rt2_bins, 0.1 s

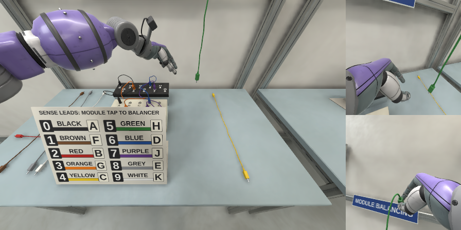R 657 -118 731, 50 64 -58, 76 0 65, 1, tips 15 36 124, 16 58 125, 6 45 63, -10 43 55. L 629 -6 295, -6 -64 -76, -100 9 0, 16, tips 15 -25 125, 15 -68 125, 6 -43 74, -10 -40 66. Base. Head 0 46. Camera 147 0 513, 70 0 -72, 0 -100 0

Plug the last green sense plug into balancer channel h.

0 128 128 128 128 128 128 255 128 128 128 128 128 128 128 128 128 128 128 128 128 128 128 128 128 128 214 128 128 128 128 128 128 128 128 128 128 128 128 128 128 128 128 128
